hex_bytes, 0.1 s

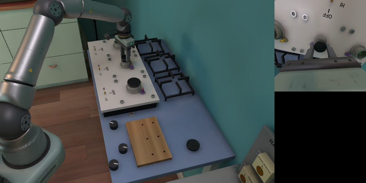R -64 734 1026, 0 100 0, -57 0 82, 42. Base. Camera 854, 0 69 72, 100 0 0

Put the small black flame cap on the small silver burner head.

8027FB81C800800800B4F800800800
